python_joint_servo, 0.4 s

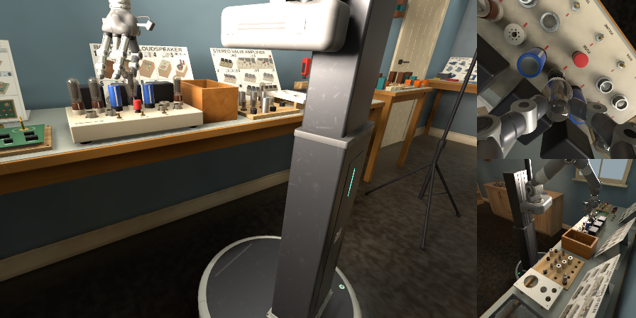R joints 18 46 50 109 -64 57 -75, 546 186 1007, 1 0 -100, -47 88 -1, 22, tips 0 -22 175, 30 108 171, 0 23 177, -30 98 175. Torso joints 886. Base. Camera -289 625 1086, 57 -71 -41, -77 -64 4
arm.servo_j([0.314, 0.806, 0.879, 1.899, -1.111, 0.988, -1.310])
arm.gripper.move(0.022)
arm.move_thumb(0.000, -0.022, 0.175)
arm.move_index(0.030, 0.108, 0.171)
arm.move_middle(0.000, 0.023, 0.177)
arm.move_ring(-0.030, 0.098, 0.175)
torso.move(0.886)
base.move(0.000, 0.000, 0.000)

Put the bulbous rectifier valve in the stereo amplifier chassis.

arm.servo_j([0.297, 0.833, 0.854, 1.893, -1.128, 0.968, -1.296])
arm.gripper.move(0.007)
arm.move_thumb(0.000, -0.001, 0.167)
arm.move_middle(0.000, -0.011, 0.161)
arm.move_ring(-0.030, 0.097, 0.176)
